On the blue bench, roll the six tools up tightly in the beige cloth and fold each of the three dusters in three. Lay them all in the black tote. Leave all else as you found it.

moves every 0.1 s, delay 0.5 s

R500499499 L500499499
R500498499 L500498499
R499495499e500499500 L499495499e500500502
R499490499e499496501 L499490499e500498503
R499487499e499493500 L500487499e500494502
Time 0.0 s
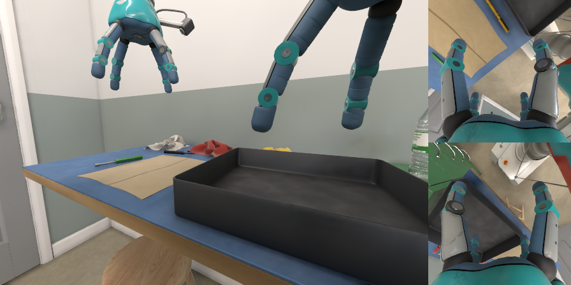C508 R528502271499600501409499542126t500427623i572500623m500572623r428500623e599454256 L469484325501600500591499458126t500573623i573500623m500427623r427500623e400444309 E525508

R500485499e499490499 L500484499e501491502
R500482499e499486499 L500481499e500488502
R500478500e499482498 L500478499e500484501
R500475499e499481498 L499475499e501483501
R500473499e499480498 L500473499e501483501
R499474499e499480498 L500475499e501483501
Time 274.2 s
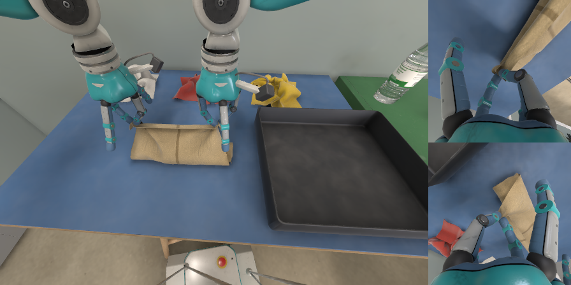C551 R504565314500600500402500481000t500495624i576500622m500507625r424500622e571487303 L453564315500600500597500476000t500507622i575500622m500496624r420500621e400484275 E491552

hold
L500498499
hold
hold
hold
L500498499
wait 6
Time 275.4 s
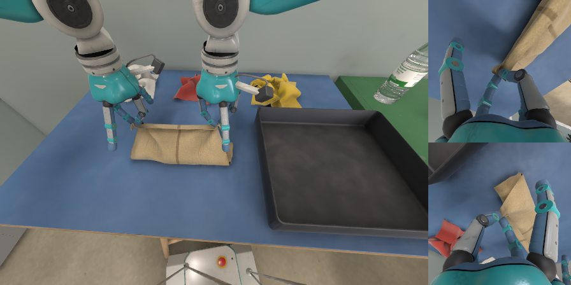C551 R504565315500600500402500480000t500495624i576500622m500507625r424500622e571487303 L453564315500600500597500476000t500507622i575500622m500496624r420500621e400484275 E491552

hold
hold
hold
hold
hold
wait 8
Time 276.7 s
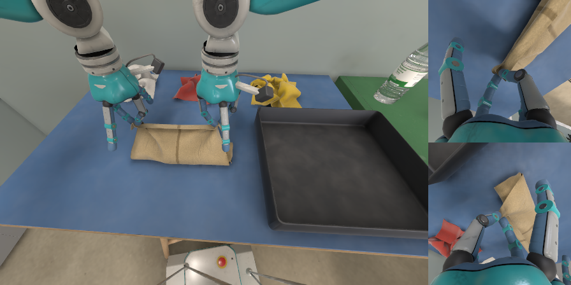C551 R504565315500600500402500480000t500495624i576500622m500507625r424500622e571487303 L453564315500600500597500476000t500507622i575500622m500496624r420500620e400484275 E491552

hold
hold
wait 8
R500500500500498500500 L500500500500501500500
R500502501500497500500 L501502501500502500500
R500505502500496500500 L501505502500502500500
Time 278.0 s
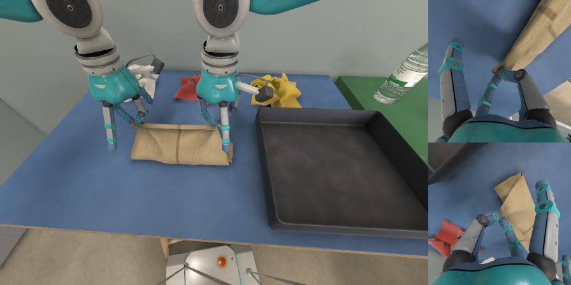C551 R504565315500600500402500480000t500495624i576500622m500507625r424500622e571487303 L453564315500600500597500476000t500507622i575500622m500496624r419500620e400484275 E491552

R501507503500494500500 L500506503500503500500
R501507503500493500500 L500507503500503500500
R501507503500493500500e496500500 L500507503500503500500
R500507502500493501500 L501507503500503500500
R500507502500493501500 L500507503501503500500
R501508501500494500500 L500507501501503500500
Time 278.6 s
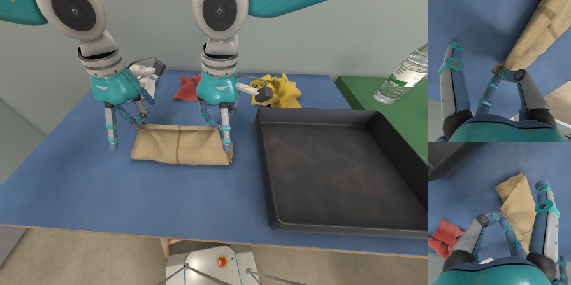C551 R504567316500600500403500475000t500495624i576500622m500507625r424500622e570488302 L454566316500600500596500473000t500507622i575500622m500496624r419500620e401485275 E491552

R500508501500495500500 L500507500500503500500
R500508500500495500500 L500508500
R500508499500495500500 L500508500500502500500
R500508499501496500500 L500507499
R500507498501497500500 L500507498500502500500
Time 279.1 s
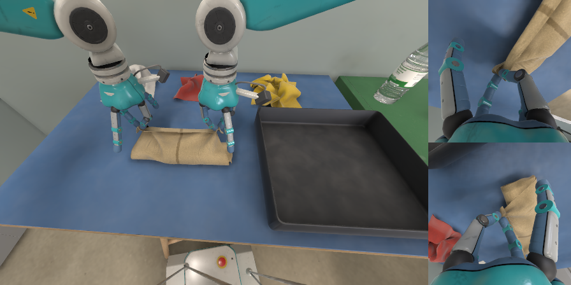C551 R505572317499600500407499462000t500495624i576500622m500507625r424500622e569489302 L454571318500600500595500468000t500507622i575500622m500496624r419500620e404488275 E491552

R500507498 L500507498
R500506498 L501506498
R501505498500499500500 L500504498501501500500
R501503499 L500502498
L500501499
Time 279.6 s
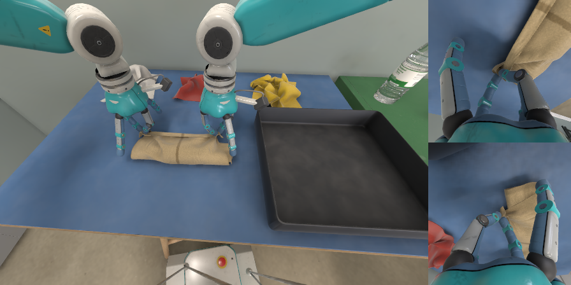C551 R504577317500600500411500454000t500495624i576500622m500507625r424500622e567492301 L454576318500600500593500464000t500507622i575500622m500496624r419500620e405491275 E491552

R500499499
hold
hold
Rt500514491i502500499m500478486r498500499 Lt500489493i502500499m500519486
Rt500505495i509500495m500490492r490500495 Lt500496497i510500495m500507493r491500494
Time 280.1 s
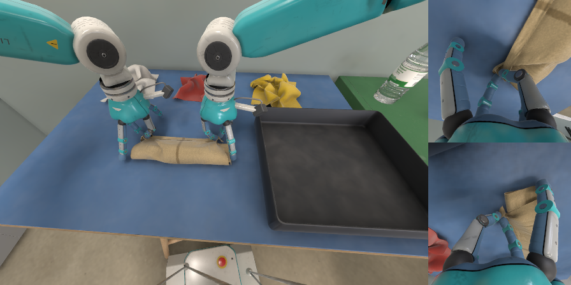C551 R505580317500600500412500453000t500495624i576500622m500507625r424500622e567494300 L454579318500600500593500462000t500507622i575500622m500496624r419500620e406492274 E491552

Rt500494498i514500491m500504497r484500490 Lt500505500i516500490m500494498r486500490
Rt500490499m500509499r485500490 Lt500509501m500489500r488500491
Rt500489500i511500492m500510500r489500492 Lt500509501i511500492m500488500r494500495
Rt500493500i508500494r493500494 Li508500494m500492501r497500497
Rt500498500i506500495m500503500r495500496 L500498499t500501500r497500497
Rm500501500 Lr496500497
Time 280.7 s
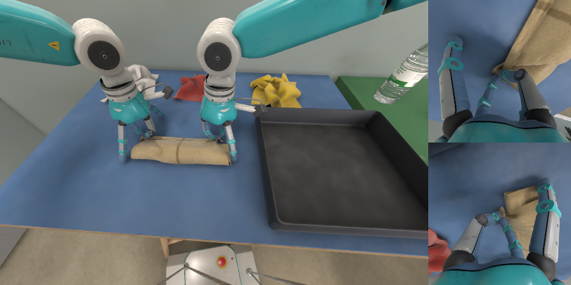C551 R505580317500600500412500453000t500493623i583500618m500507623r416500618e567494300 L454579318500600500593500462000t500508622i583500618m500494623r413500616e406492274 E491552

Li501500499
hold
Lr497500497
Lr497500497
Lr497500497
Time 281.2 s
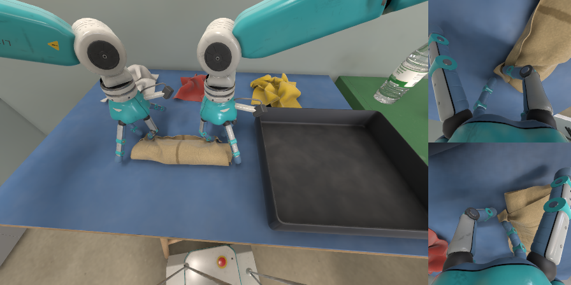C551 R505580317500600500412500453019t500484623i595500609m500516623r404500608e567494300 L454579318500600500593500462018t500516623i596500609m500484623r408500613e406492274 E491552

R500497500 L500498500
R500495502 L500496501
R501492503 L500493503
R501489502 L499490503
R501487501 L499488502
R501486500 L499487501
R500486500 L499487500
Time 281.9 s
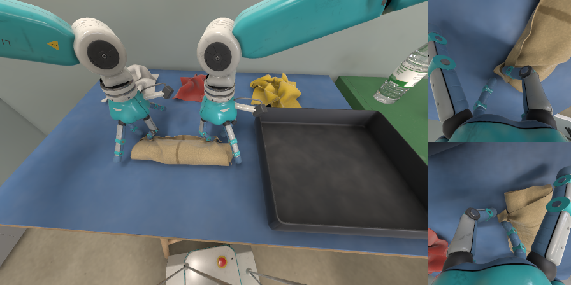C551 R505580317500600500412500453019t500484623i596500608m500516623r403500608e567494300 L454579318500600500593500462018t500516623i596500608m500484623r407500611e406492275 E491552

R500487499 L500488499
R501489499 L500491499
R500492499 L500493499
R500495499 L500495499
R500497499
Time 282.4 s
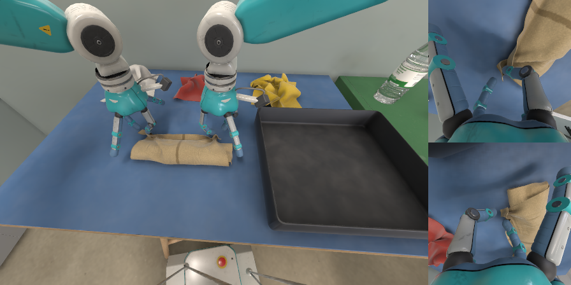C551 R505574319500600500412500453019t500484623i596500608m500516623r403500608e568490301 L453573319500600500593500462018t500516623i596500608m500484623r407500611e404489275 E491552

L500498500
hold
L500498499
R500498499500499500500t500491500m500509500 L499498498499498500500t500509500m500491500
R499498499500498500500t500483500m500518500 L497498498499495500500t500518500m500483500
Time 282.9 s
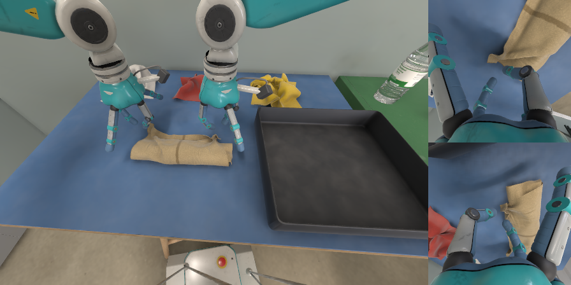C551 R505570318500600500412500453019t500484623i596500608m500516623r403500608e569488302 L453570319501600500593500462018t500516623i596500608m500484623r407500611e403487276 E491552

R497497498500496500500t500476500m500525500 L495498498499490500500t500524500m500476500
R496496497500495500500t500474500m500528500 L493497497499486499500t500527500m500472500
R496495496500494500500t500479500m500523500 L491496497499484498500t500527500m500471500
R496495496500493500500 L491496496499483498500t500522500m500476500
R496495497500493500500 L491496496499483499500
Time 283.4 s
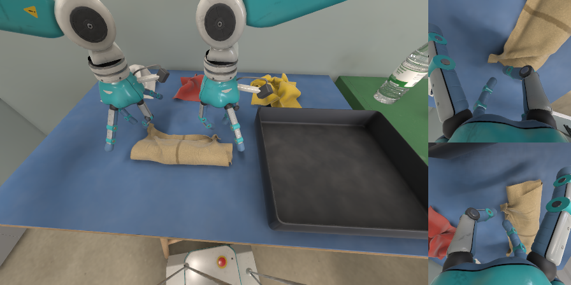C551 R505570318500600500412500452027t500480623i596500608m500519623r403500608e569488302 L453570319500600499593499464026t500520623i596500608m500481623r407500611e403487275 E491552

R496495497500494500500 L491496497499483499500
R496496496500494500500 L492496496498483498500
R495496496500494500500 L491496496498483498500
R495495497500493500500 L491496496499483499500
R495495497500493500500 L491496497499483499500
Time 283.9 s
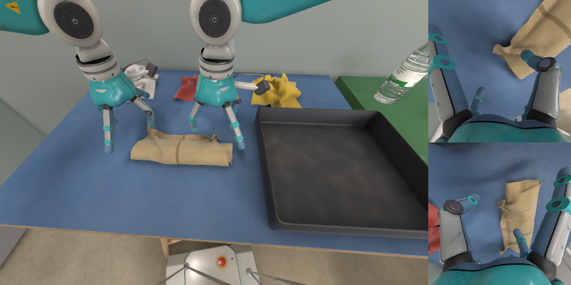C551 R502568317500600500419500442090t500448623i596500608m500552623r403500608e567487302 L448568318503600498600497495105t500560623i596500608m500441624r406500611e398487273 E491552

R496495497500494500500 L491496497499484498500
R496495496500494500500 L491496496499483498500
R495496496500494500500e495495501 L491496496498483499500
R495496496501494500500 L491496496498483499500
R495496497500493501500 L492497496499484499500
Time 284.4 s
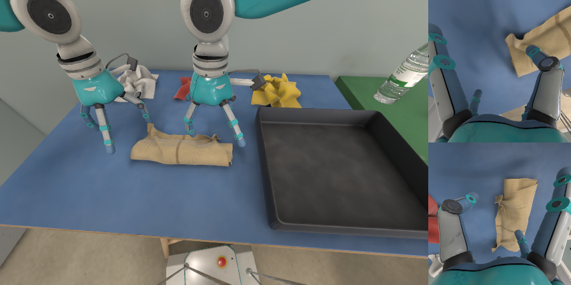C551 R500567316500600500426500433092t500448623i596500608m500553623r403500608e565486303 L443567316507600497597494525109t500562623i596500608m500439623r406500611e393487270 E491552

R495496496500493501500 L491497497499484499500
R495496496500494500500 L491497497499483498500
R494497496500494500500 L491497496498483498500
R494497497500494500500 L491498496498483499500e492497494
R495497497500493500500 L492498497499483499500e492497494
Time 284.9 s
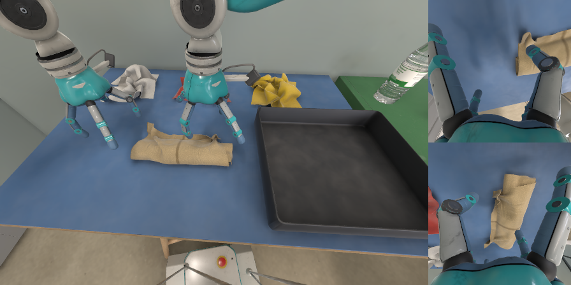C551 R497565314500600500435500424092t500448623i596500608m500553623r403500608e563484303 L438566315511599497582493557109t500562623i596500608m500439623r406500611e387486266 E491552

R496498497500493500500 L492498497498484498500e493499494
R495498496501494500500 L491499496496484497500
R495498496501494500500 L490500496495484497500
R495498496500493500500 L491501496495484497500
R495499497500494500500 L491501497495484497500
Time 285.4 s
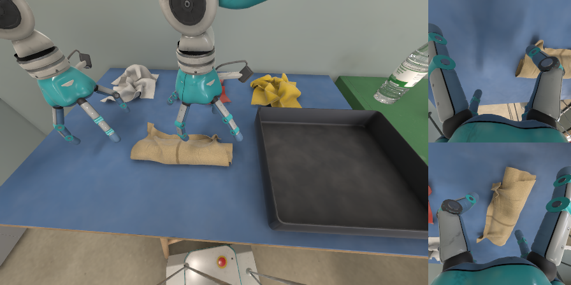C551 R494564313500600500444499417092t500448623i596500608m500553623r403500608e560484303 L434565313514599498561493579109t500562623i596500608m500439623r406500611e383485262 E491552

R495499497500494500500 L491501497495484497500
R495499496500493500500 L491502497495485497500
R494499496500493500500 L491502497495485497500
R494499496500494500500 L491502496494484497500
R495500496500494500500 L491502496494484497500
